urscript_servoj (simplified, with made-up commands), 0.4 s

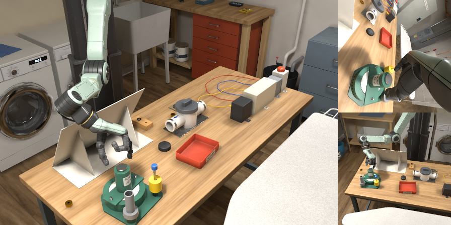R joints 34 29 77 43 -104 -114, 623 -205 1041, 34 -4 -94, 11 99 0, 43, tips 19 14 149, 20 100 150, 8 52 89, -14 48 79. Torso joints 832. Base. Camera 1539 -531 1819, -73 43 -53, 51 86 -1
servoj([0.6001, 0.5025, 1.3369, 0.7489, -1.8092, -1.9826])
rq_move(159)
set_thumb([0.019, 0.014, 0.149])
set_index([0.020, 0.100, 0.150])
set_middle([0.008, 0.052, 0.089])
set_ring([-0.014, 0.048, 0.079])
set_torso([0.832])
set_base([0.000, 0.000, 0.0000])

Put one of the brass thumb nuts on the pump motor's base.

servoj([0.6391, 0.6434, 1.1524, 0.7222, -1.7468, -1.8934])
rq_move(193)
set_thumb([0.019, 0.021, 0.148])
set_index([0.020, 0.089, 0.150])
set_ring([-0.014, 0.048, 0.080])
set_base([0.000, 0.000, 0.0001])
